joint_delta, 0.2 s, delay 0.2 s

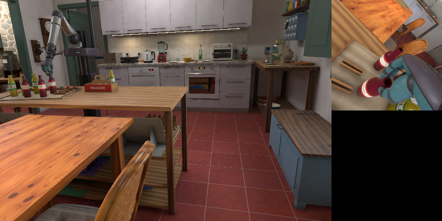R joints -10 57 -1 90 -7 -4 7, 647 116 997, 0 0 -100, 99 17 0, 17, tips 16 28 124, 24 59 125, 6 61 126, -10 40 65, -22 39 59. Torso joints 893. Base. Camera 2317 1509 1190, -94 -22 -27, -22 97 -4

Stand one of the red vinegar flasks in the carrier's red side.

R496482499507502512501484t501517495i498492498m499492496r500500496l501501497 B500500500
